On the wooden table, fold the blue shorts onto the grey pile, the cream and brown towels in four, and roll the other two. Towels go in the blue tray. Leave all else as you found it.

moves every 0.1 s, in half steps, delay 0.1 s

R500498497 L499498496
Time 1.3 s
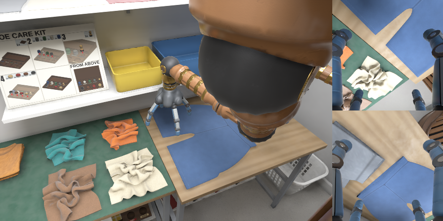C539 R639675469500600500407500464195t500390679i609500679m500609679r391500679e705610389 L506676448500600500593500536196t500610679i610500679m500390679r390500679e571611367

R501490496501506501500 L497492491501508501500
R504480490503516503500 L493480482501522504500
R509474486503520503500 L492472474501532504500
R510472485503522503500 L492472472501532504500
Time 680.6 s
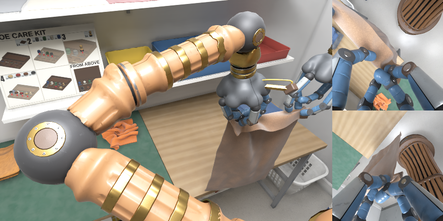C539 R613610388476597492532500405004t500496675i480500642m500519679r453500679e727574401 L560609369522597508533500405003t500503674i547500679m500481679r520500642e463562301

B499495500
hold
hold
hold
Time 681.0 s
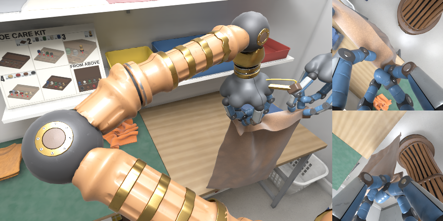C539 R615610388477597492532500405004t500496675i480500642m500519679r453500679e729574401 L562609370523597508533500405003t500503674i547500679m500481679r520500642e466562301

hold
hold
R500522500 L501522499
R499548504500498500500 L499548501
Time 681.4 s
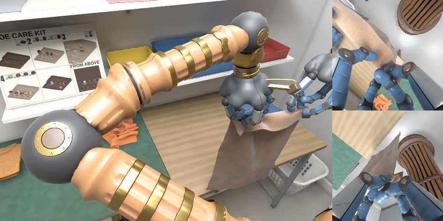C539 R615610388477597492532500405004t500496675i480500642m500519679r453500679e729574401 L562610370523597508533500405003t500503674i547500679m500481679r520500642e466562301

R497556506e501536507 L499556504500498500500
R497554506e504528504 L499554504
R499552504e503534506 L499554501
R500552503503498500500e503536506 L500552500
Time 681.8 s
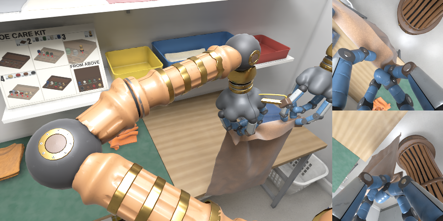C539 R614623390477597491533500406004t500496675i480500642m500519679r453500679e730581403 L561623371522597508533500406003t500503674i547500679m500481679r520500642e464568302

R499554504e501532504 L500552500501498499500
R497550508e501532504 L499550504
R494536520501500501500e496524504 L493538518501498501500
R490522532504500501500 L487522532504500501500
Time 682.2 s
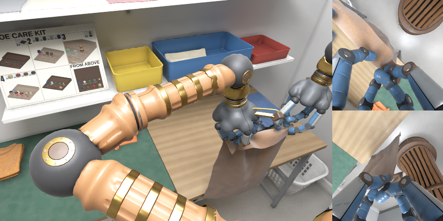C539 R613635392477597492534500406004t500496675i480500642m500519679r453500679e731588404 L561635372523597508534500406003t500503674i547500679m500481679r520500642e462574303

R487516538 L485514539506500503500
R485514539504500501500 L485514539506500503500e505504514
R482512545508500503500 L485512545507500502500
R482508548508500503500e487504507 L482510548507500502500
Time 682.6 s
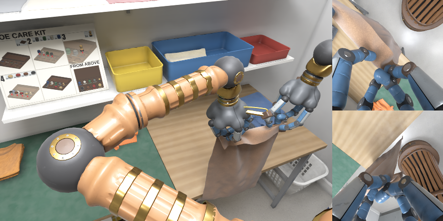C539 R610639401476597495534503406004t500495675i480500642m500519679r453500679e729592405 L557639382521597511534503406003t500503674i547500679m500481679r520500642e463576306

R482508551508500503500 L480508551508498503500
R481510552508500503500 L480508551508500503500
R481510552508500503500 L482510551508500503500
R481510552510500504500e486508508 L482510551510500504500e508506520
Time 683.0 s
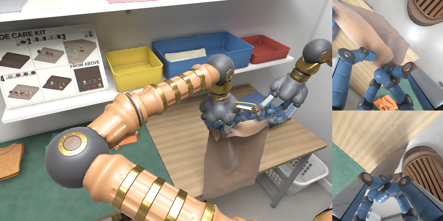C539 R605641414475597500535509407004t500495675i480500642m500519679r453500679e725593407 L553641394520597516534509406003t500503674i547500679m500480679r520500642e464579309

R484518546510500504500e489510506 L482516548510500504500e507508518
R485524542508502503500e489516506 L485524542508500503500e505514517
R485528542510502504500e489522506 L487530541508498503500
R485530542510500504500e489524506 L485530542510498504500
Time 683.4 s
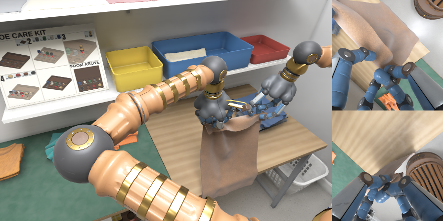C539 R601646425473596505534515407004t500495675i480500642m500518678r453500679e723596408 L549646405518596522534515407003t500503674i547500679m500480679r520500642e465581313

R484528541510500504500e489522506 L484528541510500504500
R485530539508500503500e487520507 L484528541510500502500
R484530541508500503500e487520507 L485528542510500502500
R485528542510500504500 L485530542508500503500
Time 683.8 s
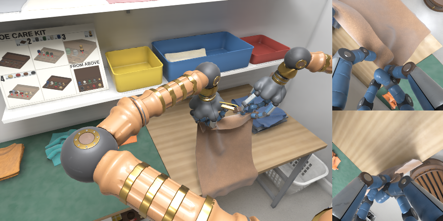C539 R597653435470595511534521408003t500495675i480500642m500518678r453500679e720600409 L545653416516595528534521408003t500503674i547500679m500480679r520500642e466586316

R485528542510502504500 L484530541508500503500
R485528542510500504500 L484528541510500504500
R484536541510500504500 L487536541510500504500
R485542539511500503500 L485540542511500503500e507528516
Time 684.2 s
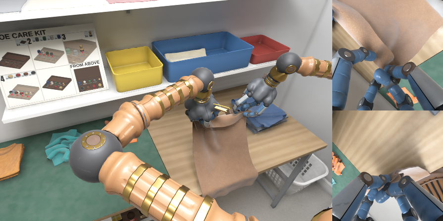C539 R593660445468593516533528410003t500495675i480500642m500518678r453500679e718605410 L541660426513593533533527410003t500502674i547500679m500480680r520500642e467591320

R485542542511500503500e484524504 L484542544511500503500e507526516
R485542542510502504500e486524503 L483542542513498504500
R485542542511502506500 L484544541513498504500
R485544542513500504500 L487544541511500503500
